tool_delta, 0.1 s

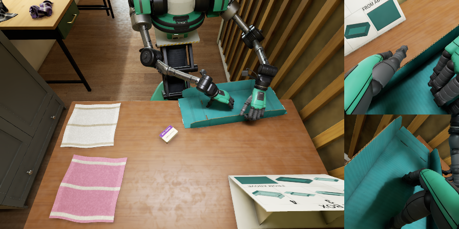R 253 759 559, 4 100 -1, 99 -4 11, 96, tips 15 -12 123, 21 106 124, 3 107 125, -13 107 122, -28 104 102. L 369 735 495, -23 97 1, 5 0 100, 0, tips 64 -96 80, 23 -81 105, 4 -84 111, -13 -78 106, -31 -68 91. Base. Camera 774, 0 84 55, 100 0 0

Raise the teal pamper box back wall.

R501497522499502500493t503521505i500500500m501492502 L498510505500499499500t500500500i501505499m500500500r500500500l500501500 B500500500
